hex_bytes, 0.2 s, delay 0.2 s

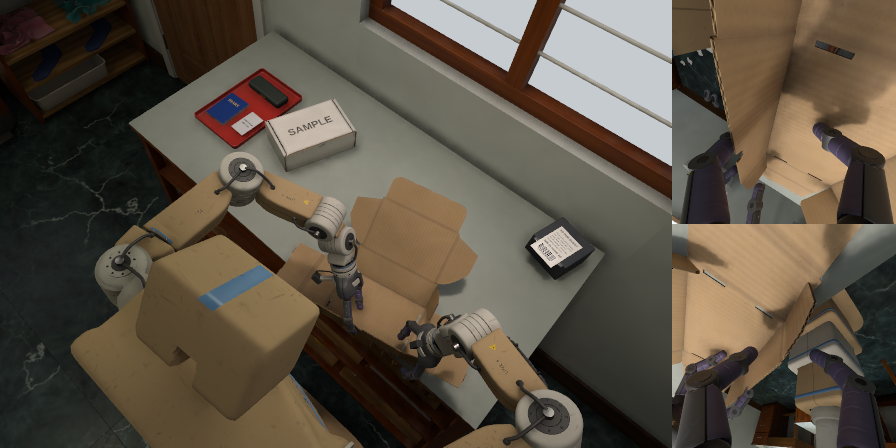R 186 1158 356, -34 93 13, 3 15 -99, 60, tips 0 -39 146, 0 38 147. L 81 1192 458, 23 87 -44, 23 39 89, 69, tips 0 42 146, 0 -44 147. Base. Camera 1227, 2 85 52, 100 -2 0

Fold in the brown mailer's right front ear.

8218608CF8008008008558008008008008008007FC7FA8008088037DA6A980080E803800800800800800800
